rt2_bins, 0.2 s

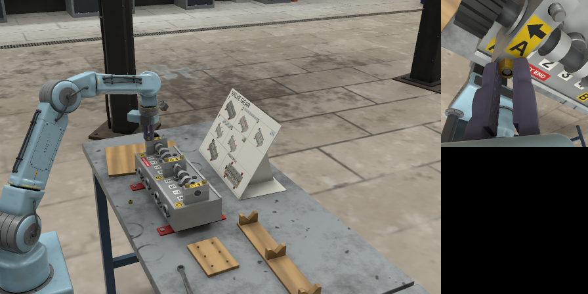R 555 268 183, -1 0 -100, 75 -66 0, 12. Base. Camera 83 -1295 922, 39 81 -43, 90 -43 1

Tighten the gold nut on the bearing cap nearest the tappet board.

0 126 127 128 128 127 63 254 128 128 128
